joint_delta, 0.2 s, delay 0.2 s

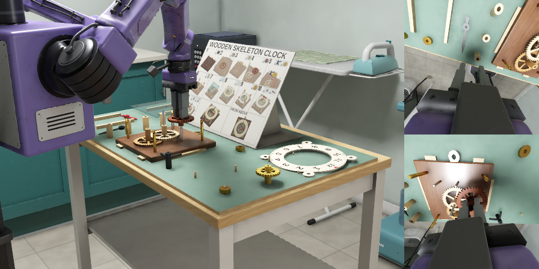R joints 131 -3 35 86 -12 -63 60, 515 -24 116, 0 0 -100, 3 -100 0, 14. L joints 142 48 32 119 -45 -76 67, 440 240 131, 0 0 -100, -5 -100 0, 30. Torso joints 753. Base. Camera -486 -1072 501, 69 66 -30, 69 -73 -2

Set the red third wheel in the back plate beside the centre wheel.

R489495494498493514496486 B500500500
